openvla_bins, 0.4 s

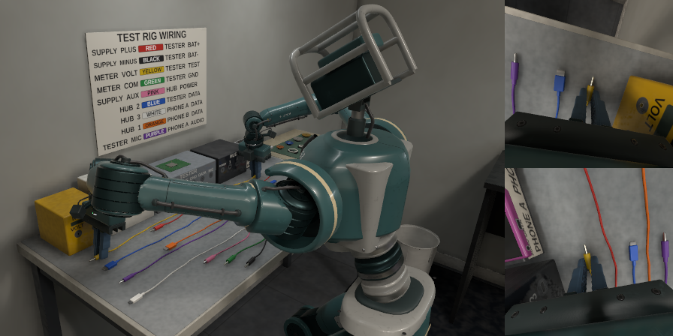R 13 22 1516, 5 86 51, 81 26 -53, 9. L -371 207 1024, -14 96 25, -81 -26 52, 9. Base. Camera 611, 4 -92 -38

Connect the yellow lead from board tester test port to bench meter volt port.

129 117 124 128 128 128 1 128 117 123 128 128 128 0 128 128 128
